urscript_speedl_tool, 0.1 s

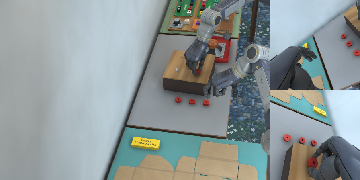R 158 1189 1396, 0 100 1, -68 0 -74, 10, tips 14 29 123, 16 65 125, 7 44 68, -10 40 61, -21 39 55. L 219 1097 1136, 0 100 0, 99 0 -17, 84, tips 15 3 125, 24 -96 125, 7 -96 125, -10 -40 66, -21 -39 59. Base. Camera 1288, -7 67 74, 100 10 0

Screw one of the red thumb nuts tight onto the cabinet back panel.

speedl(in_tool([0.007, -0.010, -0.001, 0.01, 0.02, 1.43]), a=5) # right
rq_move(255) # right
set_thumb([0.000, 0.000, 0.000]) # right
set_index([0.000, 0.000, 0.000]) # right
set_middle([0.000, 0.000, -0.010]) # right
set_ring([0.001, 0.009, -0.010]) # right
set_little([-0.006, 0.001, -0.015]) # right
speedl(in_tool([0.000, 0.000, 0.000, 0.00, 0.00, 0.00]), a=5) # left
rq_move(32) # left
set_thumb([0.000, 0.000, 0.000]) # left
set_index([0.000, 0.000, 0.000]) # left
set_middle([0.000, 0.000, 0.000]) # left
set_ring([0.000, 0.000, 0.000]) # left
set_little([0.000, 0.000, 0.000]) # left
set_base([0.000, 0.000, 0.00])
